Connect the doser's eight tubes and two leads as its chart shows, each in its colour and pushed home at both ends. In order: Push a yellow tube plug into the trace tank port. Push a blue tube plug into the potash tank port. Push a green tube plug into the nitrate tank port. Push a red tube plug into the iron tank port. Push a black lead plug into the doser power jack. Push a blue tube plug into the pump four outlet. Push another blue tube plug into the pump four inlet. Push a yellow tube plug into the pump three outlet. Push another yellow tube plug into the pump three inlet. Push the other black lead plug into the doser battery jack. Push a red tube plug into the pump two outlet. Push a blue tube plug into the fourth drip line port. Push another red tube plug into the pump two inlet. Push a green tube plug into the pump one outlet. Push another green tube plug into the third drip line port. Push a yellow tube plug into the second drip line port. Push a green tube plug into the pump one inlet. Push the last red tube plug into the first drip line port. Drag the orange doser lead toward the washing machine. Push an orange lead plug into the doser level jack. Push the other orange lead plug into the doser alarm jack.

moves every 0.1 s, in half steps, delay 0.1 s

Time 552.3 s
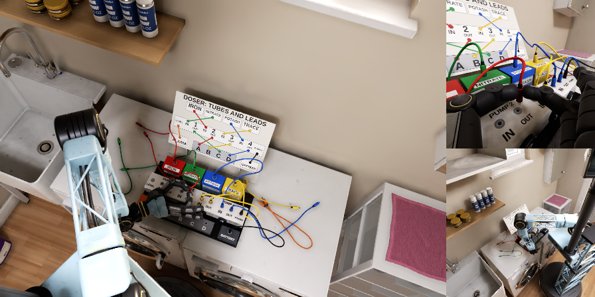C562 R478825375590503543543500410004t500485658i530595676m500512661r470608671e408712373

hold
R500500500499500502500
hold
hold
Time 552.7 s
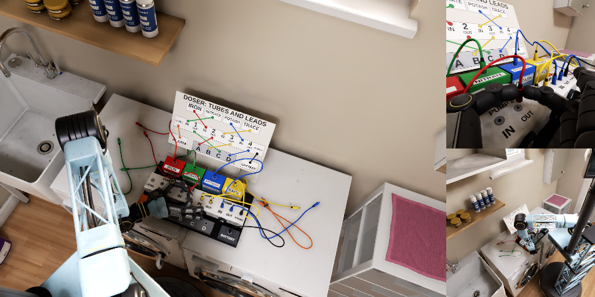C562 R478826375590504543543500410004t500485658i530595676m500512661r470608671e408712373

hold
R500502500
R500504500499500502500
R499506502
R500508500
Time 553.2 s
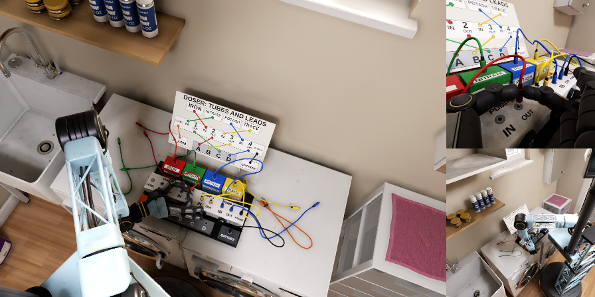C562 R478827376590504543543500410004t500485658i530595676m500512661r470608671e408712373

R502510501
R503510502
R505508503
R502508501
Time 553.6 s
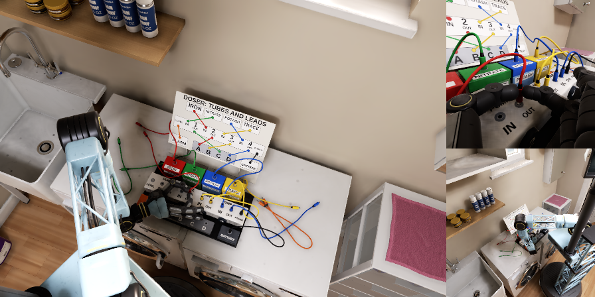C562 R479829376590505543543500410004t500485658i530595676m500512661r470608671e409713373

R498510499
R497510498
R498512499
R498512499
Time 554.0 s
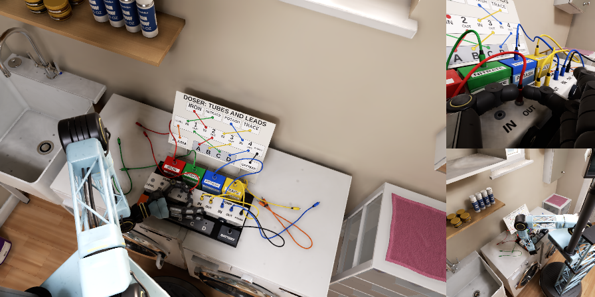C562 R479830376590504543543500410004t500485658i530595676m500512661r470608671e409715373

R498514499
R498514499
R498514499
hold
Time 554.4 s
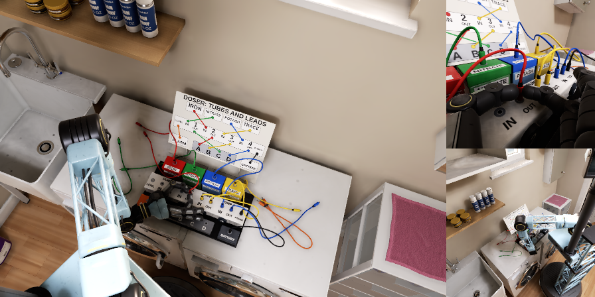C562 R479831376590504543543500410004t500485658i530595676m500512661r470608671e409717373

hold
hold
hold
hold
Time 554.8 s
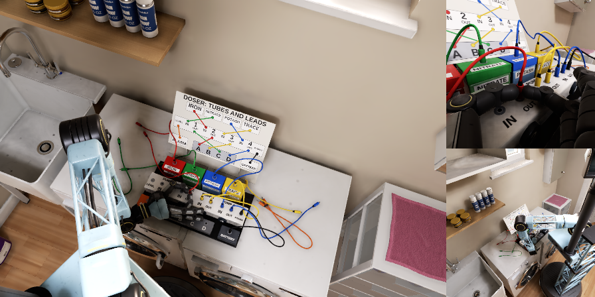C562 R479832376590505543543500410003t500485658i530595676m500512661r470608671e409717373

hold
hold
hold
hold
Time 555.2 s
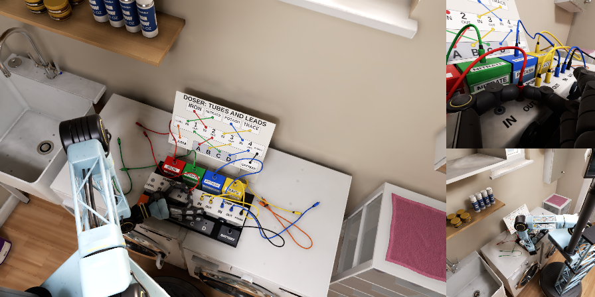C562 R479832376590505543543500410004t500485658i530595676m500512661r470608671e409717373

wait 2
R498506499
R498508499
R498510499
R498512499
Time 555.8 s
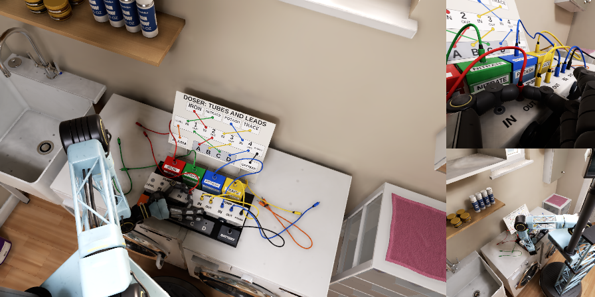C562 R479832376590505543543500410004t500485658i530595676m500512661r470608671e409717373

hold
hold
hold
R500500500500500500500
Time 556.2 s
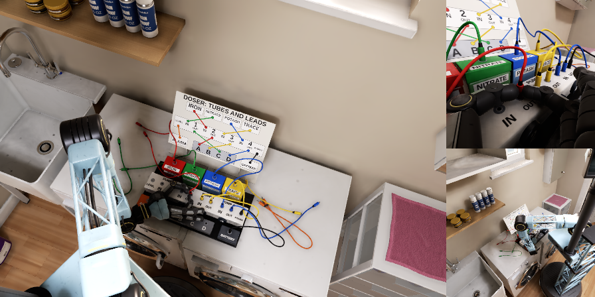C562 R479833376590506543543500410004t500485658i530595676m500512661r470608671e409717373

hold
hold
hold
R500500500500500500500
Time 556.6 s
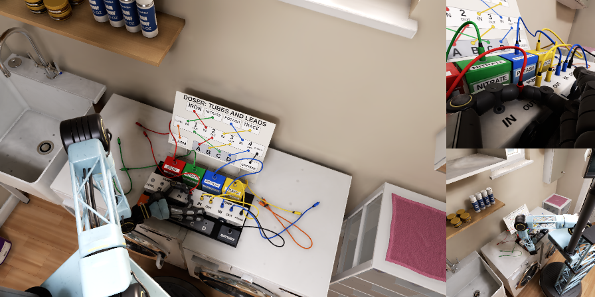C562 R479833376590507543544500410004t500485658i530595676m500512661r470608671e409716373

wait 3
Rt500512492m500480487
Rt500505497m500492496
Rt500499500m500500501
Rm500501500
Rt500499500
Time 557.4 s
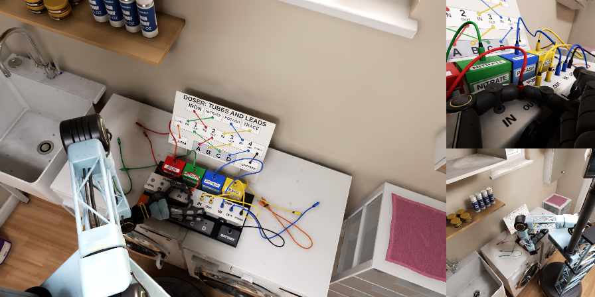C562 R479833376590507543544500410004t500485658i530595676m500512661r470608671e409716373

Rt500498500m500502499
Rt500496500m500503500
Rt500494500i500508496m500507500r500505497
Rt500494500i500517491r500511492
Rt500496500i500518489
Ri500514490r500506495
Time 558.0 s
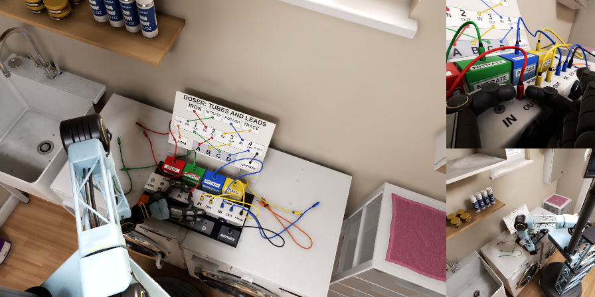C562 R479833376590507543544500410016t500479658i530603673m500518661r470611668e409716373

Ri500511492r500505495
Ri500511491r500507494
Rr500507494
R498500499i500503497
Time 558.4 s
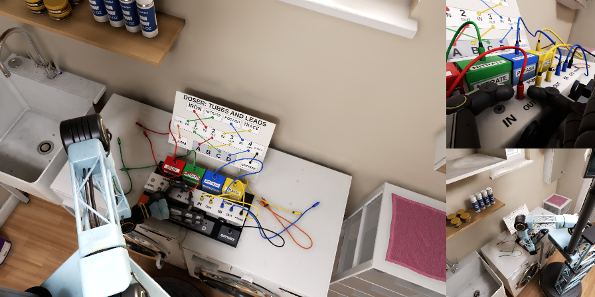C562 R479833376590507543544500410019t500477658i530621660m500520661r470622659e409716373

R486500492502502497500i500505496
R469496485r500501499
R453480478
R440458476i500501499
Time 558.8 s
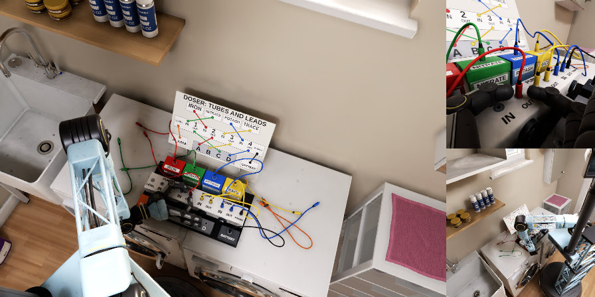C562 R477832375590506543543500410020t500477658i530623658m500520661r470624657e408716373

R446426477501504498500
R462402481499508502500
R492400493497516510500
R523414508494524515500
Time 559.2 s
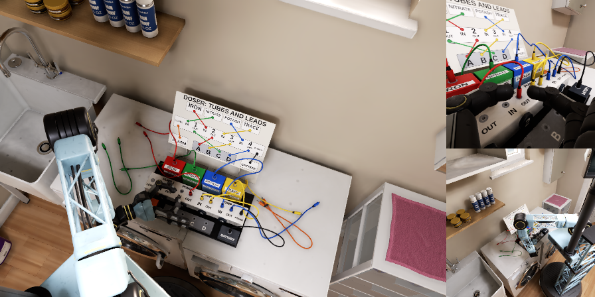C562 R466818370591507542542500409020t500477658i530624657m500520661r470624657e404702371

R548424520495530518500t500503499m500498499
R570430527496534520500t500502499i500499501m500497498r500499501
R586436534495534525500t500501500i500500499m500498500r500501500
R600438538496536528500t500501500i500499500m500498500r500500501
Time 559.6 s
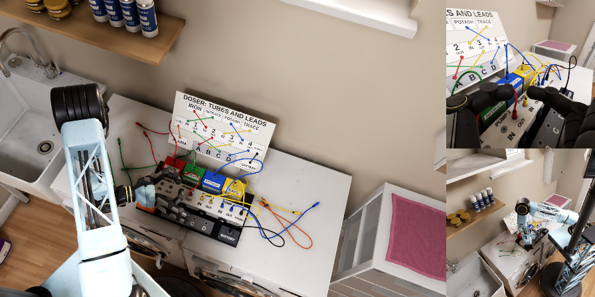C562 R474802373595520523523500403017t500479658i530624657m500519660r470624657e421674370

R607436539498536529500t500503499i500497503m500496499r500496503
R607434539500538530500t500500499i500501499m500499500r500499500
R607434539501538530500t500501500m500501500r500502498
R608434540504536530500t500500501i500501499
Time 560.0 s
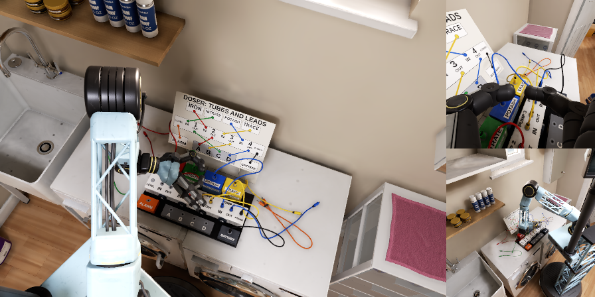C562 R498787381591542494493500400013t500480657i530623659m500516659r470622659e456645359

R610434541505536528500i500503497
R608434540508536527500i500503497
R608436540510536528500i500505496
R609436538512536527500
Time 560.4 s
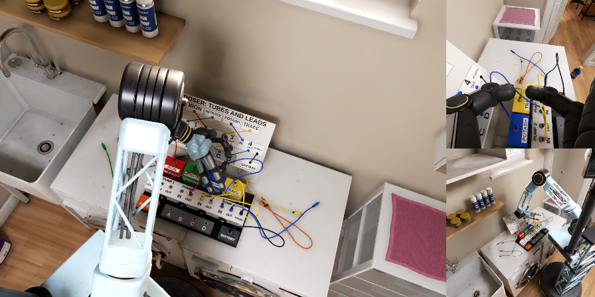C562 R518776388578557475470500405014t500480658i530621661m500518660r470625656e472635349

R609436538513536526500i500505496
R602440534512534523500i500503497
R591448530514530519500i500501499
R571460524513524514500
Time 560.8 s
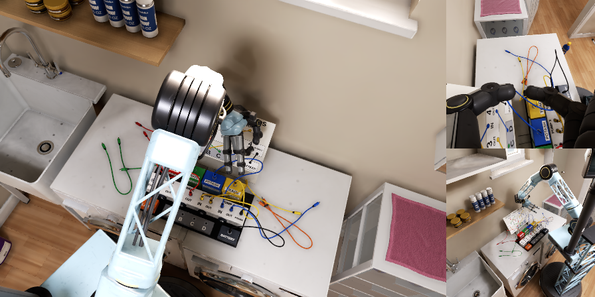C562 R540763396557573463446499416014t500480658i530624657m500518660r470625656e490632340

R555468517510518510500
R531482510505510507500
hold
hold
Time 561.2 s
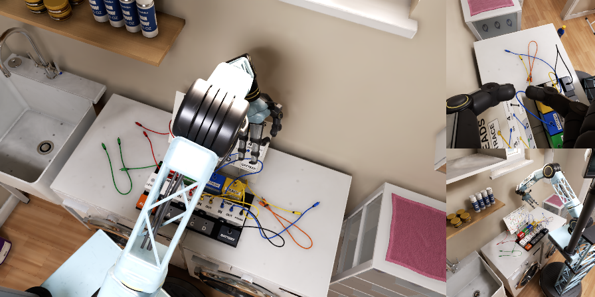C562 R552756400545580461435499424014t500480658i530625657m500518660r470625656e499633336

hold
R516520493503512502500
R534542484506526506500
R555562476509538512500
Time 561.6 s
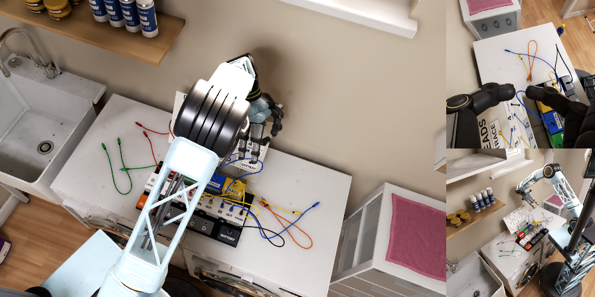C562 R552757399543581460433500426014t500480658i530625657m500518660r470625656e500634336

R565572470513546514500
R574576461516554513500
R583574457518556512500
R590570454521556512500
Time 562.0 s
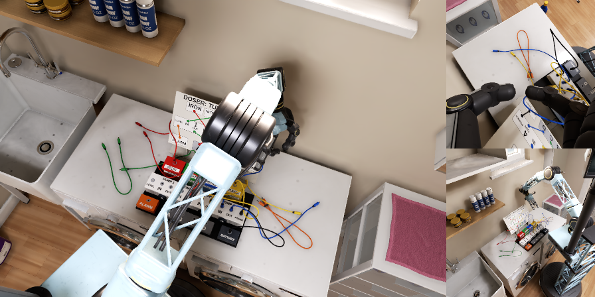C562 R565771393522587456413498452014t500480658i530625657m500518660r470625656e514645336

R593566451522556510500e582548459
R594566450524556506500
R592566450523556504500
R590568449524558502500
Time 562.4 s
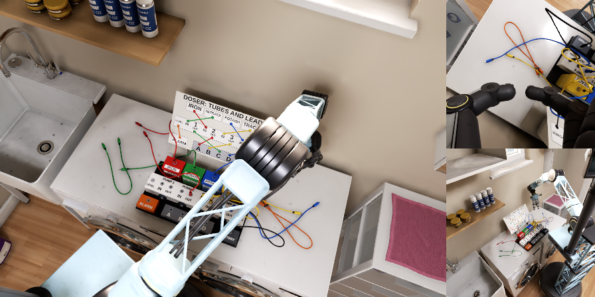C562 R583786384499594465401496490014t500480658i530625657m500518660r470625656e531656329

R585574451525558500500
R572586457524556497500e574548429
R556600465524556495500e579558416
R545608472523556492500e579566407
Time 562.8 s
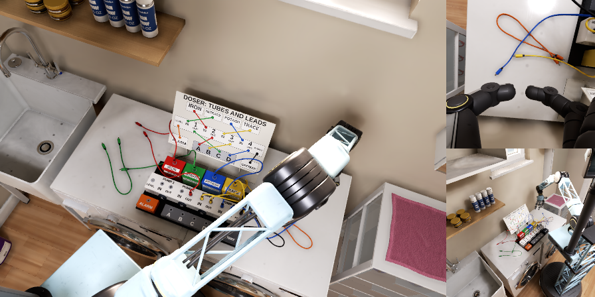C562 R601805374487598485407493536014t500480658i530625657m500518660r470625656e551670313

R537610475524558490500e571566405
R533610477523556488500e559566414
R528610479519554486500e547566428
R518602487517546486500e534560448
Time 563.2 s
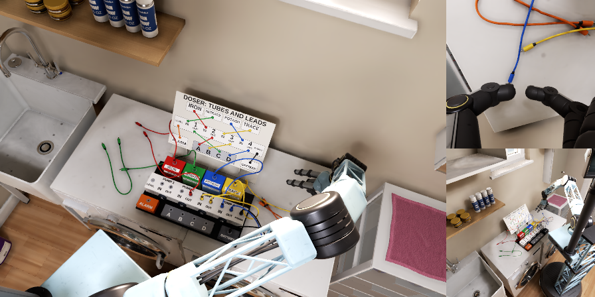C562 R609825370491600502425492566014t500480658i530625657m500518660r470625656e561681299

R508588493514536487500e522550469
R502570497509520491500e514544487
R500550500
R499528502
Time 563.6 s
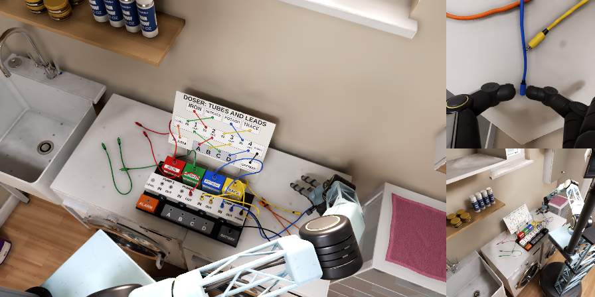C562 R612844368500599512445490583014t500480658i530625657m500518660r470625656e567693293

hold
hold
hold
hold
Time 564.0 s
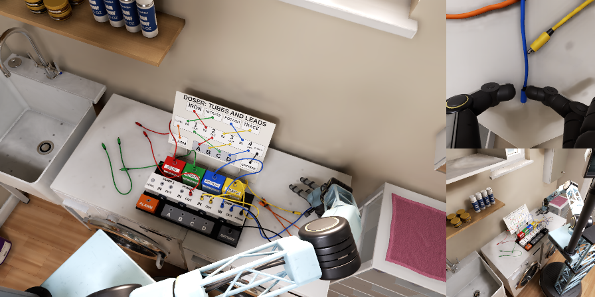C562 R612847368501599513445490583014t500480658i530625657m500518660r470625656e567696293

R502502505499500502500
R501502510
R500504512497502501500
R500504512497502501500
